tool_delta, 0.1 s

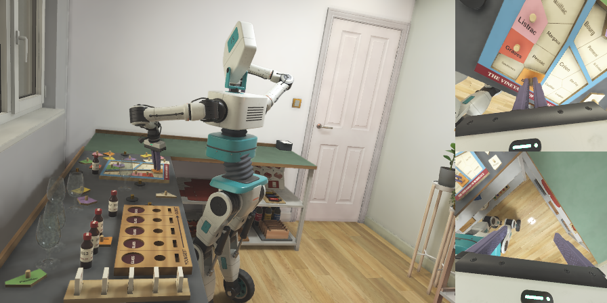R 74 192 2217, 0 100 0, 55 0 84, 128. L -332 569 1891, 14 97 20, -82 0 57, 11. Base. Camera 614, 3 22 98, 99 -13 0

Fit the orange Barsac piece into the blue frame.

L499500504500500500489 B500500500
